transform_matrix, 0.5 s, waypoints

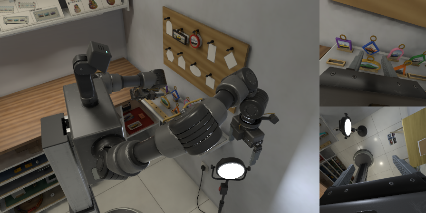R 502 -380 519, 0 0 -100, 0 -100 0, 110. L 551 537 140, 92 19 -34, 20 -98 0, 52. Base. Camera 29 -828 1209, 27 72 -63, 93 -37 -3
right matrix: 1.000 -0.001 0.000 0.502 -0.001 -1.000 0.001 -0.380 0.000 -0.001 -1.000 0.519; gripper: 0.110
left matrix: 0.329 0.205 0.922 0.551 0.072 -0.979 0.192 0.537 0.942 0.003 -0.337 0.140; gripper: 0.052
base: 0.000 0.000 0.000

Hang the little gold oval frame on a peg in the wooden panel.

right matrix: 1.000 -0.001 -0.001 0.502 -0.001 -1.000 0.002 -0.381 -0.001 -0.002 -1.000 0.519
left matrix: 0.335 0.207 0.919 0.562 0.069 -0.978 0.195 0.537 0.940 -0.002 -0.343 0.100
